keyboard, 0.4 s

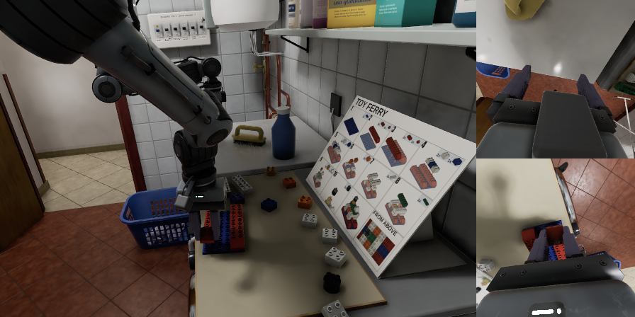R -97 410 539, 0 100 1, -100 0 5, 30. L -110 337 1136, 0 100 0, 17 0 -98, 94. Base. Camera 474, -3 40 91, 100 7 0

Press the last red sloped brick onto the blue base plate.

R> a1 f1 w3 q3 x30
